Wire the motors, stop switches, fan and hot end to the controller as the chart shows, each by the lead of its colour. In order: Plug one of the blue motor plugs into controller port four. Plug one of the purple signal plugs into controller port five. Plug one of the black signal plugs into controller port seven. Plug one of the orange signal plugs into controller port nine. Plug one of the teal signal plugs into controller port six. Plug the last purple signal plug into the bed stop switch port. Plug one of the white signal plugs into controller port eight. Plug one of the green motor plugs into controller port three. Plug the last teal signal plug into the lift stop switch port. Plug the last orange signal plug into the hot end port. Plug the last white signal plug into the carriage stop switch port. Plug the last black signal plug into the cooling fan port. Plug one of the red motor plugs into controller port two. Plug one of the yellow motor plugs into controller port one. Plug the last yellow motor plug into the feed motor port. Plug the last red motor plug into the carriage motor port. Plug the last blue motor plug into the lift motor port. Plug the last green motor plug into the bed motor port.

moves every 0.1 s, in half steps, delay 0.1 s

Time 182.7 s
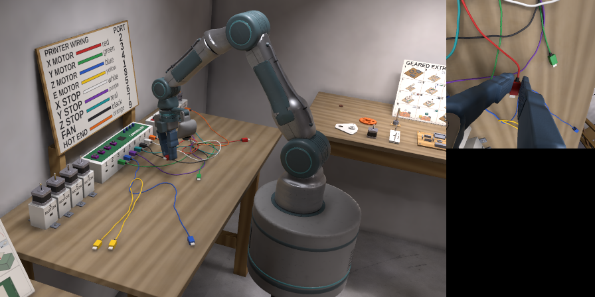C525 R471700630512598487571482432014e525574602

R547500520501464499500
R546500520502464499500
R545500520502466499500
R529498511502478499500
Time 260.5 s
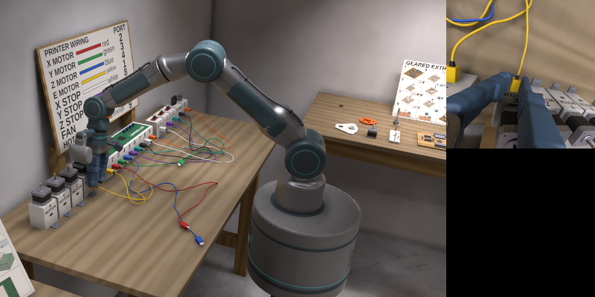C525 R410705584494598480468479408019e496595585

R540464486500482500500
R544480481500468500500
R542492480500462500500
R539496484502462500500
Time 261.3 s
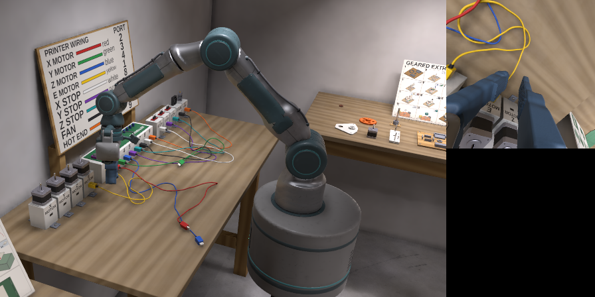C525 R427698577502598480511480403024e506584582

R539496484500462500500
R540496485500464500503
R538498485502464501500
R536498484502462501500
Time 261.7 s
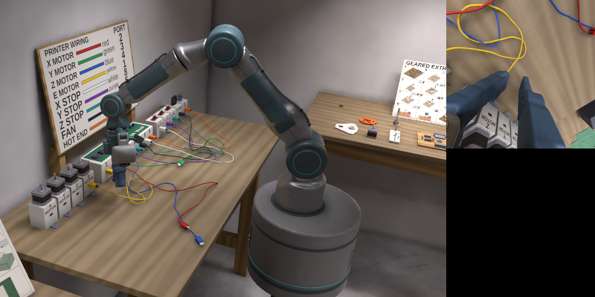C525 R435698573508598482538480410024e509581580

R538498485501462498500
R538498485501464498500
R539498485500464500500
R539498485500462500500
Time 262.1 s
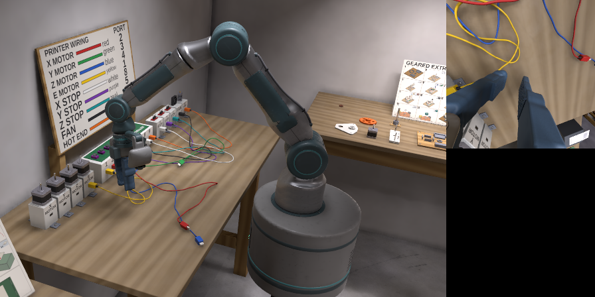C525 R443698570512598485562481424027e511579577

R537496485500462500500
R536496485500464500500
R538498486502464499500
R537498486500464500503
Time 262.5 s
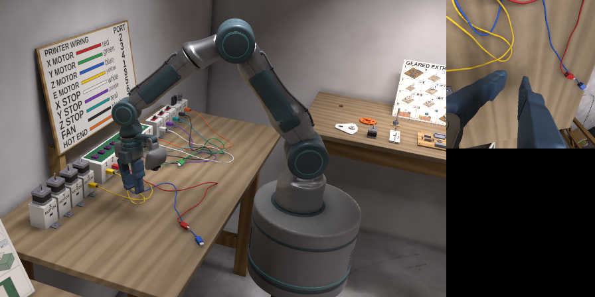C525 R450698567516598489581481444027e515576574

R537498484500462500503
R538498486500462500500
R537496486500464500500
R537496485500464500500
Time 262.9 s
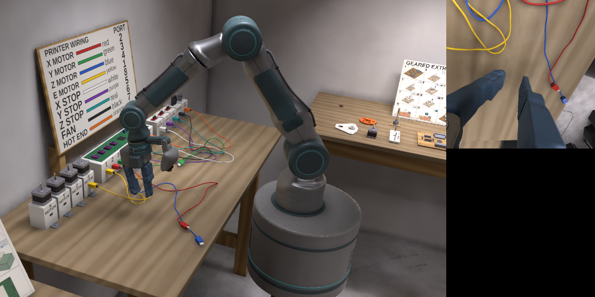C525 R458698563518598494593481469030e519573571

R537498485500462500500
R536498486500462502500
R537498487500464502500
R537498486500464500500
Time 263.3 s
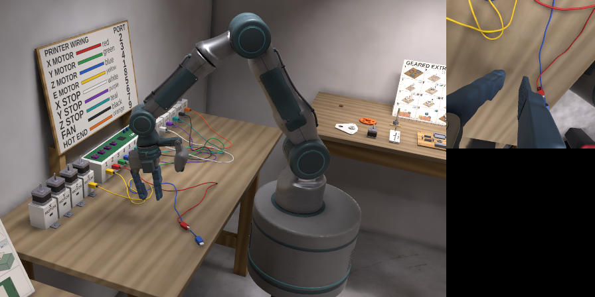C525 R466698560518598499598482497030e524570568

R536498484500462500500
R535498485500462500500
R537496485500464500500
R538498486500464500500
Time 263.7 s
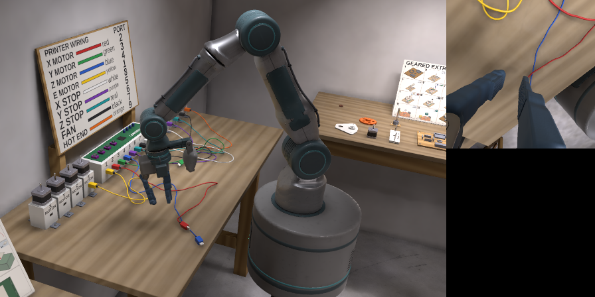C525 R473698556517598504595483525030e529568566

R536498484500464500500
R536500484500462500503
R535504486500462500500
R536506485500464500500
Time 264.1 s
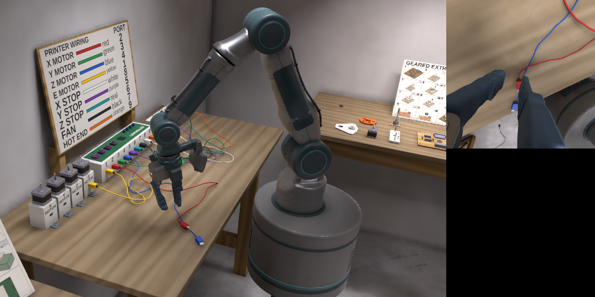C525 R481699553515599509584483551033e534565564

R536508485500464500500
R534508485500466500500
R521504492500478500500
R510500499
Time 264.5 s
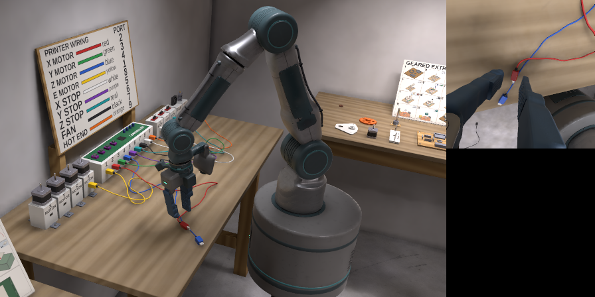C525 R488701550512599513568483571033e538564561

hold
hold
R502510496491500508504
R500522492482500516507
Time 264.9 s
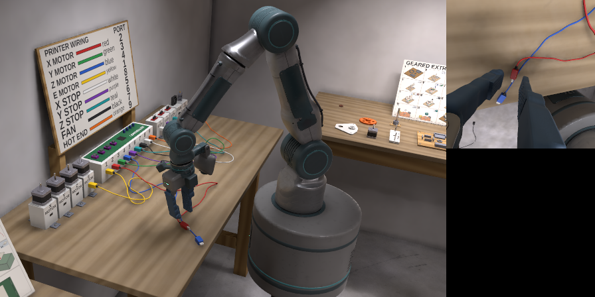C525 R488701549511599512568484572033e538564561

R502526493482500516500
R502526493487498512500
R500524494491498508500
R500522497
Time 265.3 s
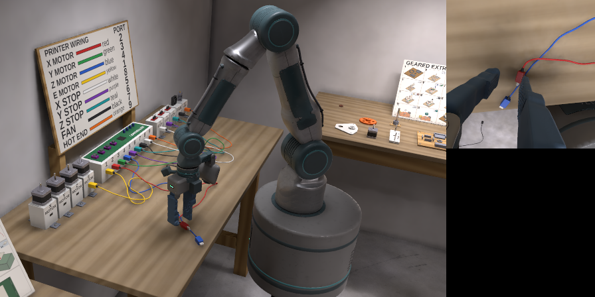C525 R488708548501600501568499573040e539564563

R503518500
R503512500
R500504500
R497500497
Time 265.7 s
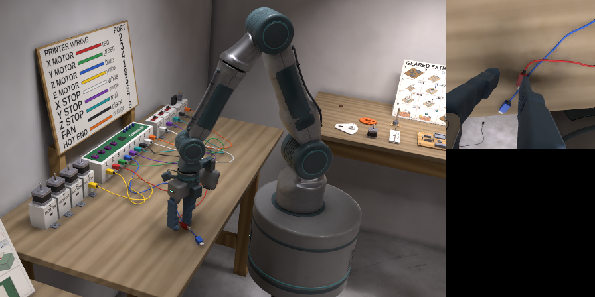C525 R488711547500600500568500573040e535565562

R496498496
R495500494
R493502493
R491504490
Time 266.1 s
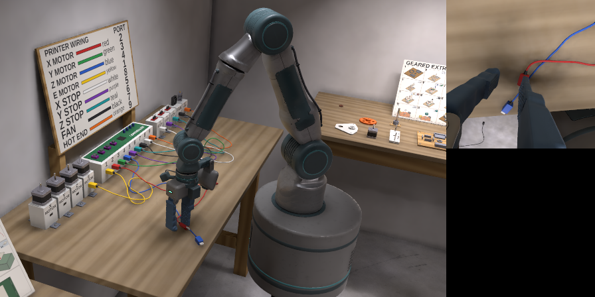C525 R486711546500600500568500573040e535565561

R491506490
R495508491
R500496497
R503480503501500499497
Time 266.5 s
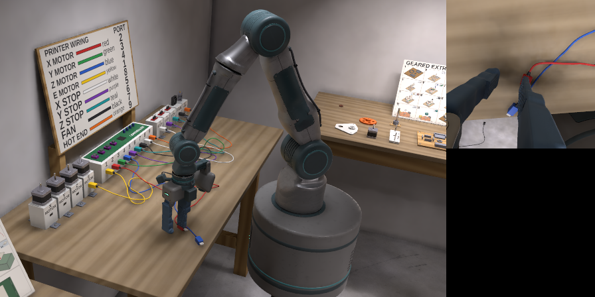C525 R484711544500600500568500573040e533566560

R504464507504500496500
R502458511507500493492
R502460517515500486500
R502464520519502482500
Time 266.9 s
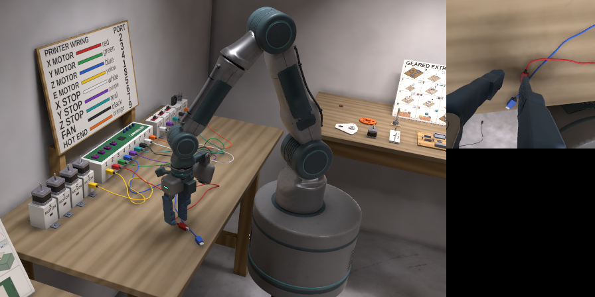C525 R485705546504600504568494573032e537564561

R502478514513500488500
R503490506
R503496503501500499500
hold
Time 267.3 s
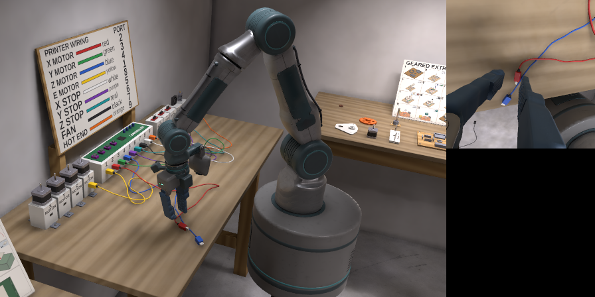C525 R484701548511599512567484572032e536565560

hold
R508518509500492500495
R512538516500484500492
R512544516500484500500
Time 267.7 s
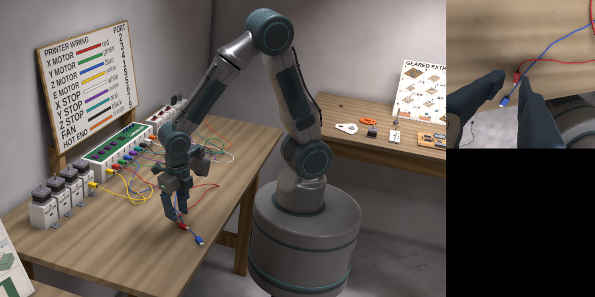C525 R485704549512598513564483575024e535565560

R509540511500488503500
R508534507
R504526502
R501522502
